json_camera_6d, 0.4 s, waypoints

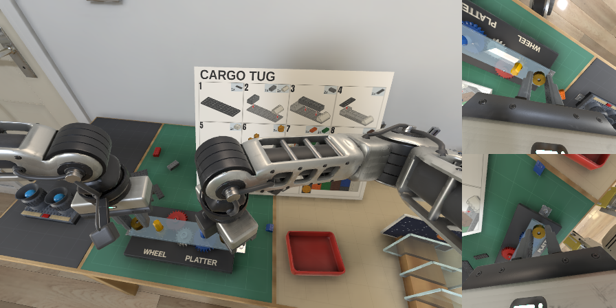R -11 158 400, -1 68 74, 55 61 -56, 24. L -194 139 419, 0 68 74, -99 9 -8, 24. Base. Camera 1262, 0 -68 -74
{"right": {"position": [-0.011, 0.158, 0.400], "rotation": [0.832, -0.405, 0.379, 0.555, 0.614, -0.561], "gripper": 0.024}, "left": {"position": [-0.194, 0.139, 0.419], "rotation": [0.121, 0.732, -0.670, -0.993, 0.090, -0.081], "gripper": 0.024}, "base": [0.000, 0.000, 0.000]}

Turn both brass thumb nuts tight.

{"right": {"position": [-0.011, 0.158, 0.400], "rotation": [0.458, -0.652, 0.604, 0.889, 0.339, -0.309], "gripper": 0.039}, "left": {"position": [-0.196, 0.139, 0.419], "rotation": [0.595, 0.593, -0.543, -0.804, 0.439, -0.401], "gripper": 0.039}, "base": [0.000, 0.000, 0.000]}
